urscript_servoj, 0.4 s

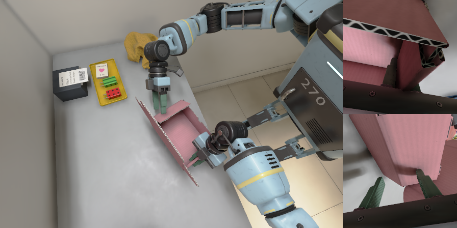R joints 68 51 -47 91 101 -63 14, 551 -225 91, 20 72 -66, -19 69 70, 64. L joints 101 9 -103 98 49 -87 111, 485 -1 23, 44 12 -89, -26 96 0, 13. Torso joints 430. Base. Camera 629 43 646, -18 -38 -91, -94 34 5
servoj([1.1921, 0.8968, -0.8178, 1.5963, 1.7655, -1.0912, 0.2520]) # right
rq_move(108) # right
servoj([1.7590, 0.1499, -1.7929, 1.7133, 0.8523, -1.5219, 1.9445]) # left
rq_move(224) # left
set_torso([0.430])
set_base([0.000, 0.000, 0.0000])

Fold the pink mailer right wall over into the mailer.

servoj([1.2197, 0.9094, -0.9197, 1.8186, 1.3907, -0.9988, 0.5436]) # right
rq_move(107) # right
servoj([1.7496, 0.1404, -1.8118, 1.6936, 0.8292, -1.5211, 1.9554]) # left
set_base([0.000, 0.000, -0.0002])
